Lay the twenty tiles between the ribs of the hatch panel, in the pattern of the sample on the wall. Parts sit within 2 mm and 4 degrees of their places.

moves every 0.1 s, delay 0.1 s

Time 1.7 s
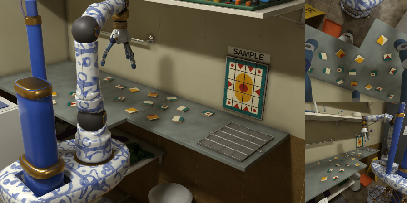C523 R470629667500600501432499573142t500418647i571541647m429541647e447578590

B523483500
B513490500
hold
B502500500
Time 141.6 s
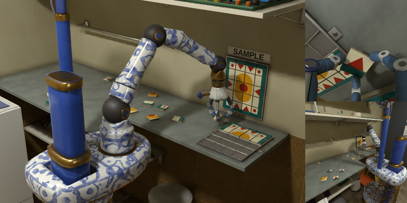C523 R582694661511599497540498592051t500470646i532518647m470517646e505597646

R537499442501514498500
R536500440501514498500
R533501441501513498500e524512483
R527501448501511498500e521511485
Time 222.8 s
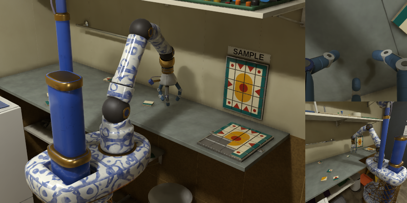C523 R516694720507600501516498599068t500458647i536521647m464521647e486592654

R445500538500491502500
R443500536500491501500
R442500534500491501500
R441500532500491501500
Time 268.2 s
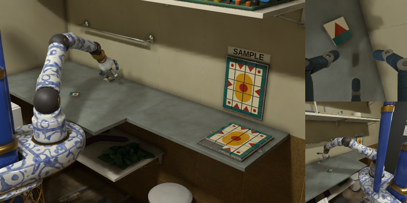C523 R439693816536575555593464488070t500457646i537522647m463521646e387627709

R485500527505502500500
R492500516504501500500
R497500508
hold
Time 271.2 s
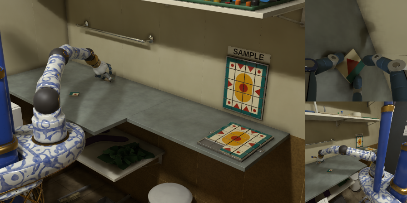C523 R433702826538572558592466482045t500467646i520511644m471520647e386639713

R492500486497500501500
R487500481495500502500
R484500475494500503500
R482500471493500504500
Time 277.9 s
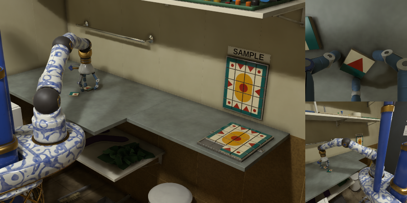C523 R407704786500600501557499582059t500464646i533519646m467519647e393624707

Rt500511500i501501500m501500500
R500502499t500500499i496499499m504498499
Rt500502498i491496497m509495497
Rt500502498i488493496m512493496
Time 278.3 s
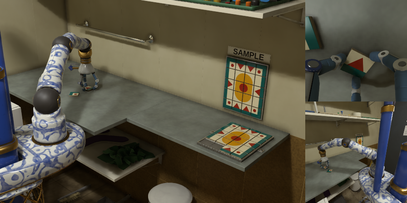C523 R407704786500600501557499582052t500470646i532518647m468518647e393623707

Ri489494497m511494497
hold
Ri490496498m510496498
hold
R499500499
R499496499
R501490499m511496497
R507482497500502499500
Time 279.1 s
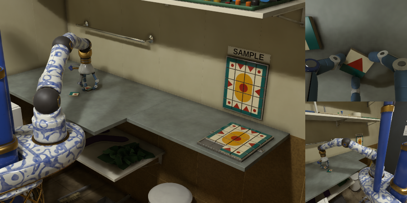C523 R406703785500600501557499582050t500470646i531516646m469517646e393623707

R515479494500504499500i490497497
R526479489500507499500
R537483484500509500500e510486491
R549489478500512499500m511497497e514485489
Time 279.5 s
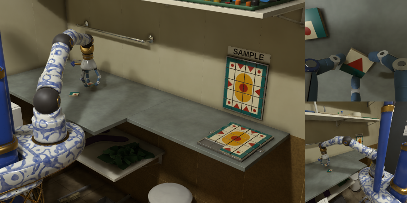C523 R414696782501600501563498578050t500470646i531516646m469517646e396617703

R556495472500515499500
R559498468500516498500
R559499466500516498500
R558499465500516498500i489497497
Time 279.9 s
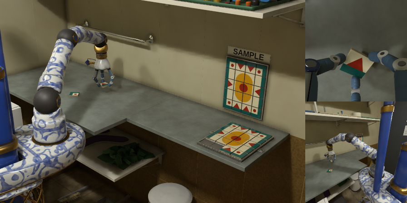C523 R437694771503600501578497563050t500470646i531516646m469517646e404611698

R557499463500516498500
R555500461500516498500
R554499460500516498500
R553499458500516499500
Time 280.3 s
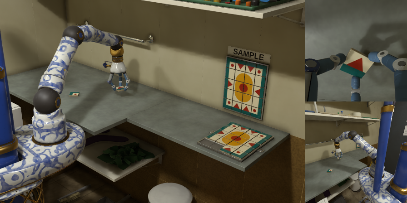C523 R461694755505600501590495543050t500470646i531516646m469517646e412607692

R552499456500515498500
R550500455500515498500
R549500454501516498500
R548500452501516498500e517498489
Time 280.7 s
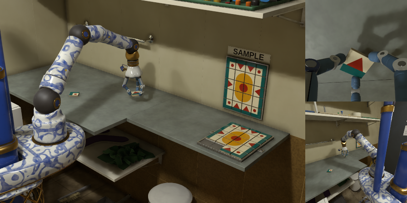C523 R483694737507600500597493522050t500470646i531516646m469517646e421605686

R547499451501516498500
R544499450501516498500
R543500448501516498500
R542499446501515498500
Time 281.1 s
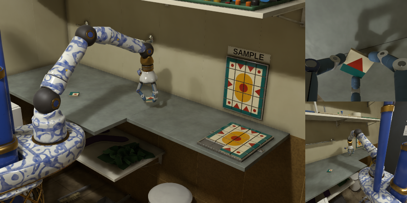C523 R502694717509600500600491499050t500470646i531516646m469517646e429605681

R541500446501515498500i489498497
R539500445501516498500
R537500444501516498500m511497497
R535499443501516498500
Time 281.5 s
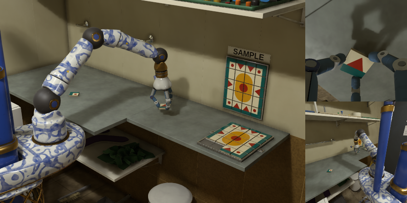C523 R519694694511599499597489476050t500470646i530517646m469517646e438607674

R533499441501516498500
R531500440502516498500
R530499440502515497500
R528500439502515497500
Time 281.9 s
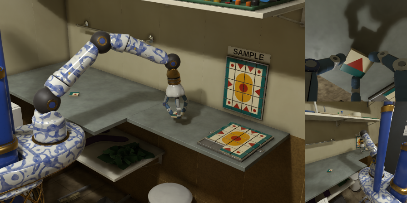C523 R533694669513599499588488455050t500470646i530517646m469517646e448610664

R526500440502515498500
R521500446501513498500m511498497
R516500456501511498500e513510484
R510499470501508498500i488497497
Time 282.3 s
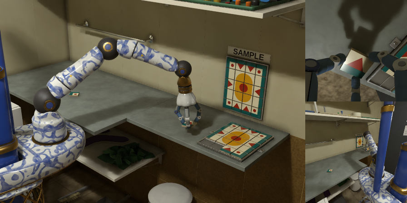C523 R543694646515599498577487438050t500470646i530517646m469517646e455614655

R506500482501505499500
R503499491i489497497
hold
hold
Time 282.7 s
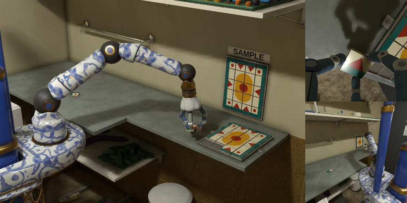C523 R545694639516599499573487433050t500470646i530517646m469517646e457615653

hold
hold
Ri488497497
B501493500
B502480500
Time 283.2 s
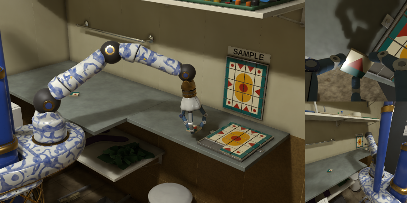C523 R546693639517599498573487433050t500470646i530517646m469517646e457615653

B503467500
B503457499
B504452499
B504451500
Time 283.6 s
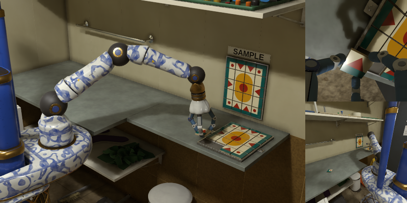C523 R558694627516599498573487433050t500470646i530517646m469517646e469615641

B504456500
B503465500
Ri488498497 B502478500
hold
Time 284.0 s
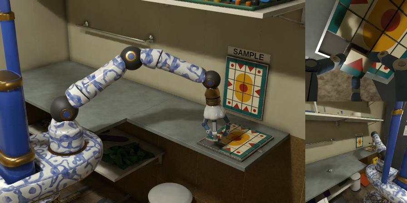C523 R569694617516599499573487433050t500470646i530517646m469517646e480615632

hold
Ri489497497
hold
hold
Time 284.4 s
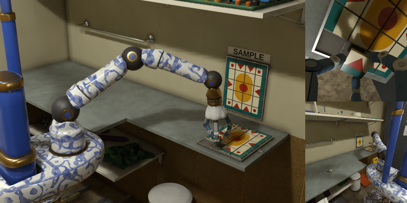C523 R569694617516599499573487433050t500470646i530517646m469517646e481615631

Rt500502499
Rm512498497
hold
hold
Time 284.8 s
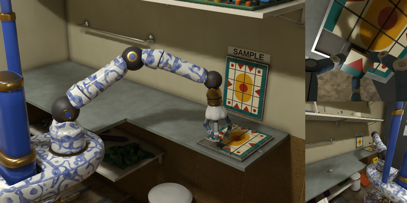C523 R569694617516599499573487433051t500470645i530517646m469517646e481615631

R499508502499501501500
R498516504499501502500
R498518504
R499513502
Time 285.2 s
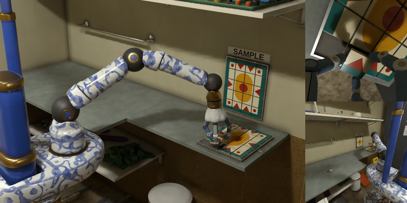C523 R569699618514599497573488432051t500470645i530517646m469518646e482617633

R499509500
R499507500
R498503500
R496501500i492498498m509498498
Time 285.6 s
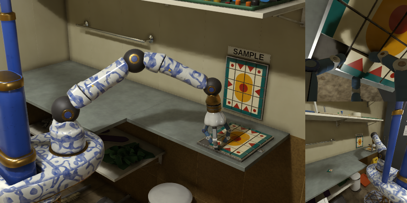C523 R568702618515599498573488432051t500470645i531517646m469518646e482618633

Rt500501500i497499500m503499500
Rt500499500i500501500m499500500
Rt500498500i501500500m498500500
Rt500497500i501501500m498501500
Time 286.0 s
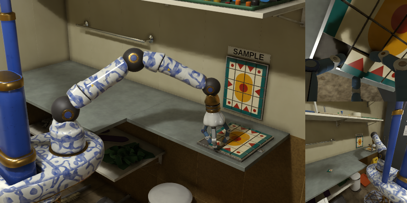C523 R568702618515599498573487432053t500470645i532518646m468518646e481617633

Rt500497500i501501500m498501500
Rt500493500i504502500m496502500
Rt500493501i505503500m498502500
Rt500494501
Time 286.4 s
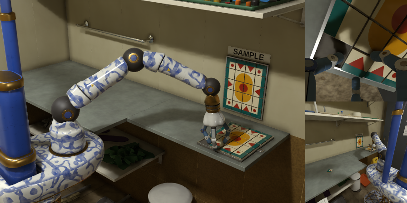C523 R567702618515599498573488432062t500463646i535520646m465520646e481617633

Ri504502500
Rt500497501i499500500
R500500500t500496500
Rt500496500
Rt500496500
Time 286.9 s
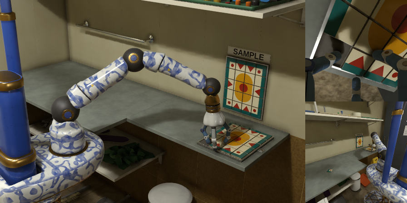C523 R567702618514599498573488432065t500460646i536521646m465520646e481617633

Rt500498501i499499500
R500499500t500496501i501500500m498501500
R500496500
R499492501
R495487505t500501500m499500500
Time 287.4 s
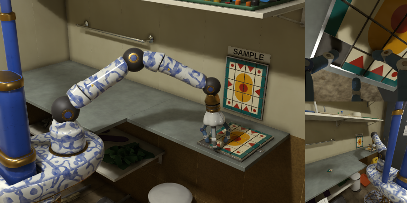C523 R567700618514599498573488432069t500456647i536521646m464521646e481616633

R489485510499499500500
R479486517499497501500
R470487524500496501500
R460491533500495501500
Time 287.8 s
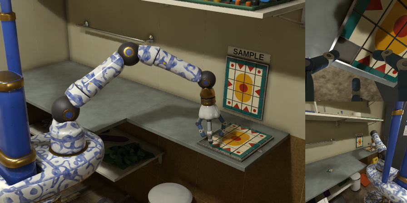C523 R559695625514599498575488435068t500457647i537521646m464521646e473609637

R453496539499494502500
R450499542499494502500
R449499542499494502500
R449499542499494502500
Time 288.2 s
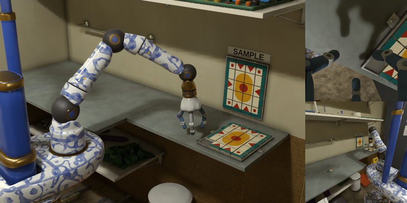C523 R539694642513599498580488442068t500457647i537521646m464521646e457597643

R450499542499494503500
R450500542499494503500
R450500542500494502500
R449500542500494502500
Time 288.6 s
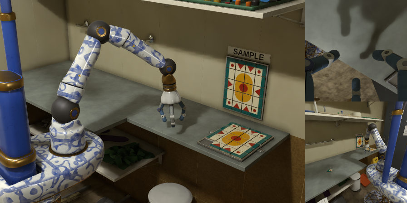C523 R518694659511599498585489449068t500457647i537521646m464521646e442591645

R449499542500493502500
R450500542499493503500
R450500542499494503500e474496505
R450500542500494502500e475497505
